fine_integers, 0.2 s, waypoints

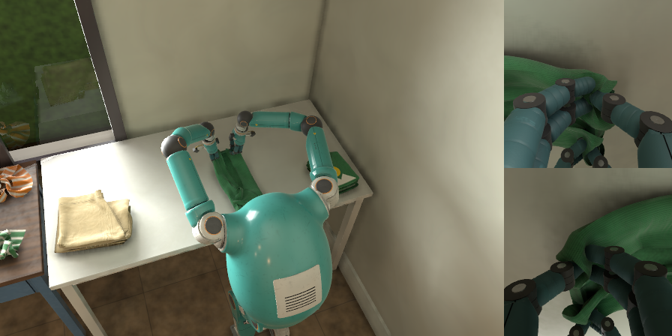R 610 -53 77, 16 19 -97, -99 -2 -17, 0, tips 0 -10 145, 12 4 145, -12 5 147. L 607 48 78, 18 -18 -97, 98 3 18, 0, tips 0 10 145, 12 -1 145, -12 -2 147. Base. Camera -726 443 1608, 59 -27 -76, -37 -93 4
60978,-5290,7750,-20833,20102,208,0,0,-1002,14489,1152,428,14490,-1151,474,14715,60663,4795,7820,20273,20506,64,0,0,979,14460,1151,-138,14489,-1151,-161,14669,0,0,0

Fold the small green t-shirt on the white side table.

59953,-5296,9156,-20416,19559,-526,0,0,1708,12834,1152,-1318,13583,-1151,-1934,13360,59598,4607,9247,19977,19964,712,21,0,-1631,12866,1152,1636,13455,-1151,2043,13342,1,-8,0
